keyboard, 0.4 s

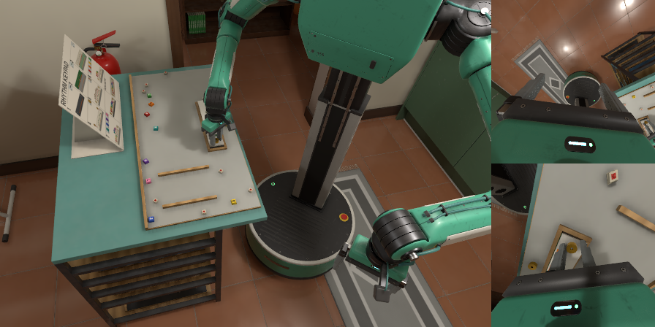R -50 1012 929, -1 100 -1, -64 -1 -77, 28. L 313 759 296, 1 100 0, -87 0 48, 110. Base. Camera 1063, 5 78 63, 100 -6 0

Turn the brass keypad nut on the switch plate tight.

R> d1 w1 q35 x17
